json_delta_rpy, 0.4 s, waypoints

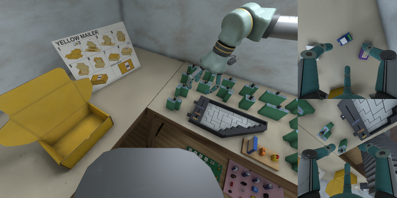R 489 -206 170, 0 20 -98, -98 18 3, 67, tips 0 -42 146, 36 21 147, -36 21 146. L 158 781 103, 1 -1 -100, 58 81 -1, 84, tips 0 50 147, 43 -25 147, -43 -25 147. Base. Head 0 48. Camera 102 2 516, 67 0 -75, 0 -100 0

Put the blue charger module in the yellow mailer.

{"right": {"position": {"x": 0.2, "y": -0.3, "z": -0.1}, "rotation": {"roll": 0.1, "pitch": 0.0, "yaw": 0.0}, "grip": 0.48, "thumb": {"thumb_x": 0.0, "thumb_y": 0.5, "thumb_z": 0.3}, "index": {"index_x": 0.8, "index_y": 0.6, "index_z": 0.0}, "middle": {"middle_x": -0.3, "middle_y": 0.3, "middle_z": 0.1}}, "left": {"position": {"x": -11.4, "y": 15.0, "z": -2.2}, "rotation": {"roll": 1.0, "pitch": 0.3, "yaw": 1.8}, "thumb": {"thumb_x": 0.0, "thumb_y": 0.2, "thumb_z": 0.0}, "index": {"index_x": 0.2, "index_y": -0.2, "index_z": 0.0}, "middle": {"middle_x": -0.3, "middle_y": -0.1, "middle_z": 0.0}}, "head": {"pan": -0.1, "tilt": 0.0}}
